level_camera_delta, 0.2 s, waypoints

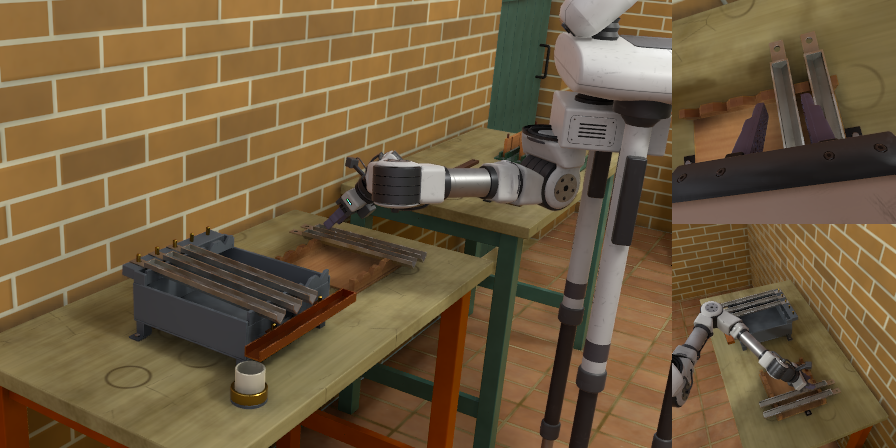R 37 704 2018, -57 75 35, 53 1 85, 40. Base. Camera 792, 2 33 94, 100 -6 0

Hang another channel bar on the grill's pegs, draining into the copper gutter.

R499508502500500500500 B500500500
